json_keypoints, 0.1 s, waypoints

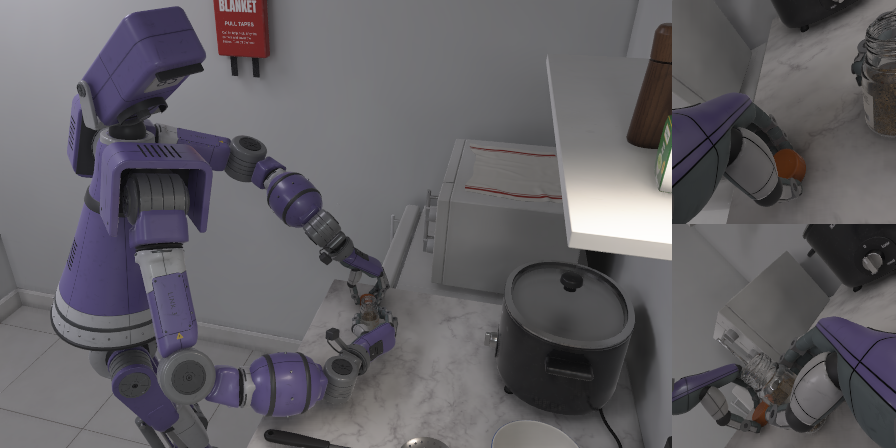R 417 -282 56, 34 93 -14, 94 -34 7, 34, tips 14 21 124, 24 70 126, 7 71 126, -10 43 56. L 477 -176 15, 0 -5 -100, -91 42 -2, 30, tips 15 -23 124, 22 -69 126, 4 -68 125, -13 -59 120. Camera -161 -1178 865, 42 77 -47, 88 -48 -1
{"right": {"points": [376.1, -392.9, 73.6, 391.7, -272.4, 54.4, 442.7, -290.6, 58.4], "thumb": [14.4, 21.2, 124.2], "index": [23.7, 70.1, 125.8], "middle": [7.1, 71.0, 125.8], "ring": [-10.3, 43.5, 55.9]}, "left": {"points": [477.1, -170.4, 134.8, 454.5, -165.5, 14.4, 500.2, -186.6, 15.5], "thumb": [14.9, -23.2, 124.4], "index": [21.5, -68.8, 125.5], "middle": [3.6, -68.4, 125.3], "ring": [-12.5, -59.4, 120.0]}}

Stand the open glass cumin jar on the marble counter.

{"right": {"points": [376.8, -393.6, 71.4, 397.7, -275.2, 52.5, 435.8, -288.4, 55.3], "thumb": [17.6, 50.2, 115.2], "index": [21.4, 52.4, 120.8], "middle": [6.1, 54.8, 120.2], "ring": [-10.3, 42.6, 55.8]}, "left": {"points": [477.5, -169.8, 132.2, 461.6, -168.1, 11.9, 493.7, -182.7, 12.7], "thumb": [17.3, -51.4, 115.8], "index": [20.0, -49.4, 119.3], "middle": [4.7, -58.7, 122.1], "ring": [-12.5, -59.2, 120.0]}}
